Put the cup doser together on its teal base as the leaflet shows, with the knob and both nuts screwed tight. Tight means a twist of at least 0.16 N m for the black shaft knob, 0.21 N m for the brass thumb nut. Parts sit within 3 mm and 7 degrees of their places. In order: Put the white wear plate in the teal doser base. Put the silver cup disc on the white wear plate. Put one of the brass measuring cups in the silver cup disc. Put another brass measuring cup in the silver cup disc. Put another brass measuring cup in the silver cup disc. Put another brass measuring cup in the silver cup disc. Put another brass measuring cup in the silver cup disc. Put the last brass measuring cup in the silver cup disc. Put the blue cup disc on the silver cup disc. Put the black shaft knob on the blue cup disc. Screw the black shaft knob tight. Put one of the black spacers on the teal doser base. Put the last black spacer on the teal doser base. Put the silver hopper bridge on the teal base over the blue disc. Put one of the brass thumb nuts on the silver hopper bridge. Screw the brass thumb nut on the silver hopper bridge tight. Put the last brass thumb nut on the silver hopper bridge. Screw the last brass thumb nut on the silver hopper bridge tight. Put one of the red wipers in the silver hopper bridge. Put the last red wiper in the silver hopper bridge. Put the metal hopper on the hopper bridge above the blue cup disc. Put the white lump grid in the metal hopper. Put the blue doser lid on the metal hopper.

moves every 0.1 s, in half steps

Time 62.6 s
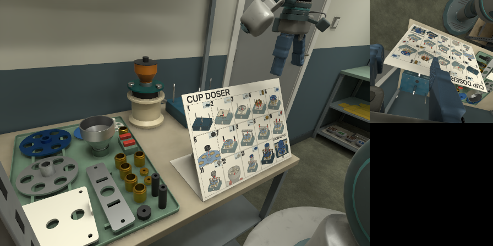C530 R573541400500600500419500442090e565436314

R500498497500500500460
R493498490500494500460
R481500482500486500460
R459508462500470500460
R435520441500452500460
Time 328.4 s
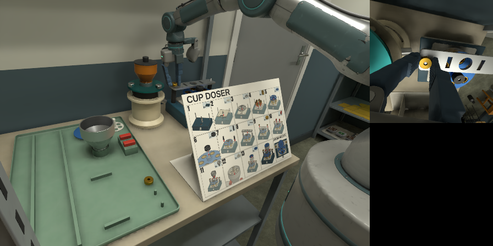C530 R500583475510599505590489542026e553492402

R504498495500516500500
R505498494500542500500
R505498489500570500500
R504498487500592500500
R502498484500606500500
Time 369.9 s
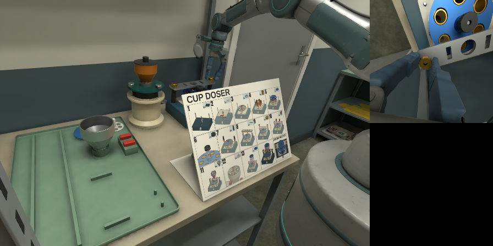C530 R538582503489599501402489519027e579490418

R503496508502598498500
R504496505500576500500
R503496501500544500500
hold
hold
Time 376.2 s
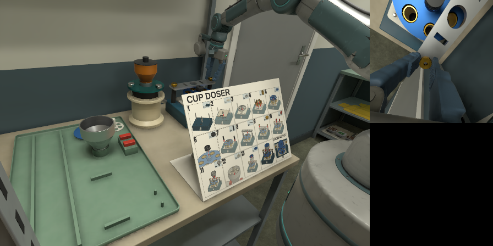C530 R538582505491599506421489561025e579489417

R502498499500500500510
hold
hold
R498494494502484499500
R494494492502456499500
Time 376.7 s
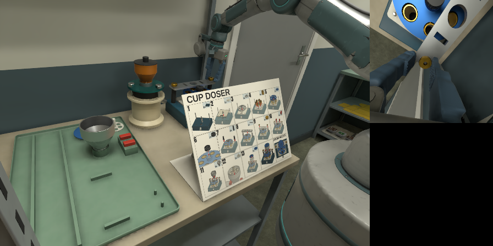C530 R538582505491599505416490554036e579489417

R492494489500426500500
R494498485500400500500
R499496481501388502500
R503498479498384502500
R507498480500382500500
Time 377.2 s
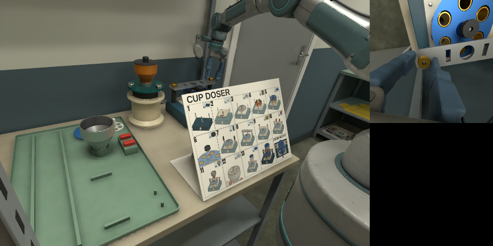C530 R537582502489599497404489474036e579492418

R509498482500382500500
R511496483500382500500
R516496487500382500500
R516498491500384500500
R517498494500384500500
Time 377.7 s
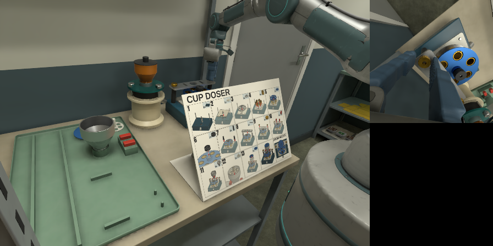C530 R540582499497599490478489403036e578496419

R518498496500382500500
R516498500500382498500
R514498503500384498500
R513498506500384500500
R511496508502392501500
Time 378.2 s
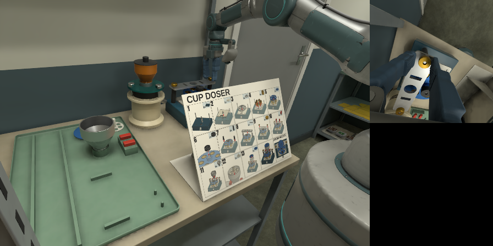C530 R544582500508599492575489435036e576497419

R504498507502410499500
R499498505502440499464
R498498501500474500500
hold
hold
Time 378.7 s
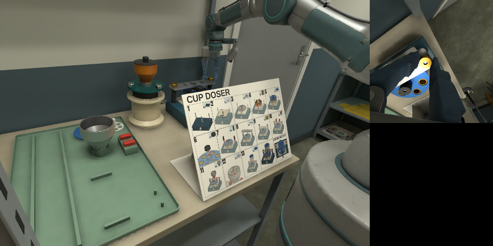C530 R545583502510599497596489476027e576496419

hold
hold
R499496496502516500500
R499498494502544500500
R497498490502574501500
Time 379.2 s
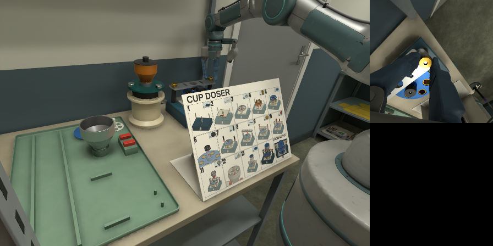C530 R544583501510599495589489456026e576497419

R493498488501598502500
R490498487500614500500
R488498489500618500500
R487498493500620500500
R487498494500620500500
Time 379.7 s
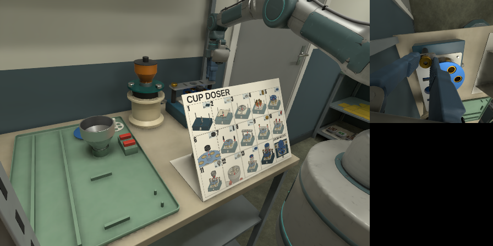C530 R541583499501599489508489401026e577498420

R486498497500618500500
R488498500500618500500
R488498503500618500500
R489498505500618500500
R492498506500618500500
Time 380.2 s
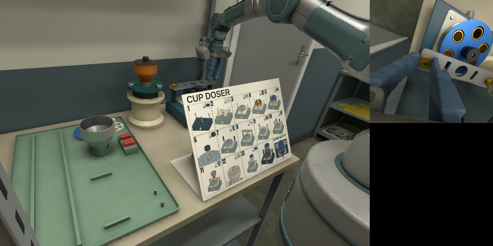C530 R538583501491599494416489447026e578495419

R495498509502618501500
R497498510500618500500
R500498510500618500500
R502498508500606500500
R503498506500588500500
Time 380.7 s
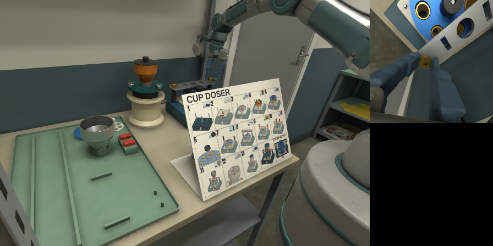C530 R538583505490599504411489544026e579490418

R503498501500560500500
R501498497502528499500
hold
hold
R499498496500500500514
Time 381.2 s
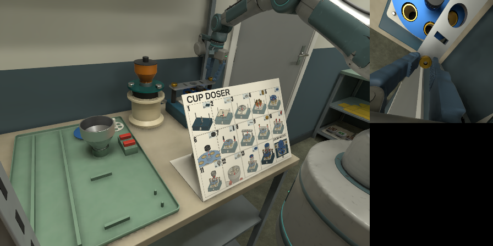C530 R538583505491599507421489560026e579488417

R499498496500500500509
hold
hold
R499496496500494500500
R495496494500470500500
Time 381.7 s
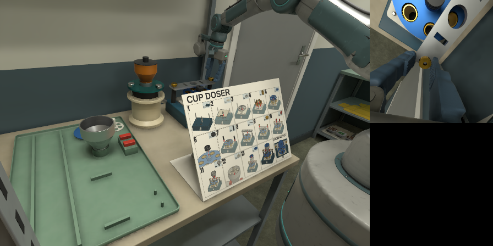C530 R538583505491599506419489557036e579488417

R493494490500442500500
R494496487500412500500
R497496484500394500500
R501498481500384500500
R505498480500382500500
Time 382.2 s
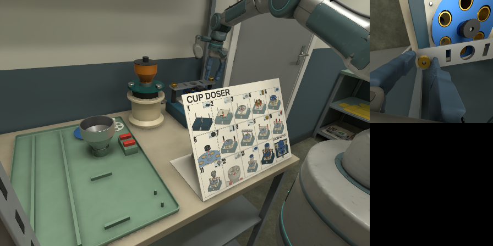C530 R537583502490599497404489473036e579491418

R507498481498382500500
R509496482498384499500
R513496485500384500500
R516498488500382500500
R518498491500382500500
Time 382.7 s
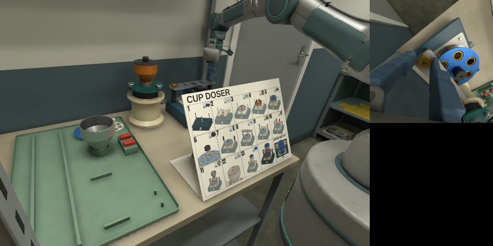C530 R541583499499599489489489401036e577496420

R518498496500382500500
R516496498500384500500
R516498502500384500500
R515498505500382500500
R512498507501386498500
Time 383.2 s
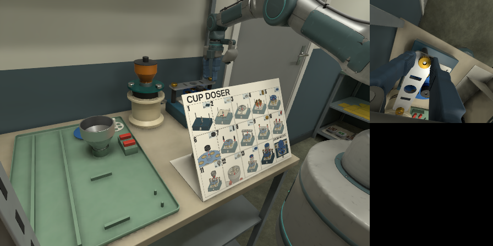C530 R544583500507599493575490435036e577497419

R506498508501402499500
R500498507502424499464
R499498503500458500500
R499498498500486500500
hold
